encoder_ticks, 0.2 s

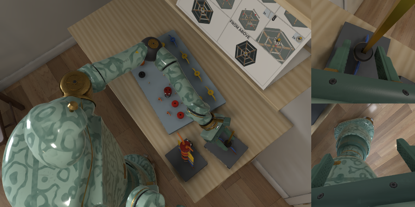R joints 117 46 -80 139 -102 116 -123, 281 -159 293, 0 0 -100, 0 -100 0, 110. L joints 83 36 -100 99 -143 40 31, 573 66 81, 53 -48 -70, -66 -75 1, 43. Torso joints 340. Base. Camera 379 -198 1187, -6 40 -92, 99 -10 -11
3374,2571,1135,3634,893,3372,647,110,2995,2462,913,3169,419,2507,2405,43,340,0,0,2048

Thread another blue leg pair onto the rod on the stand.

3375,2571,1135,3634,893,3372,647,110,2997,2469,913,3180,417,2511,2406,43,340,0,0,2048
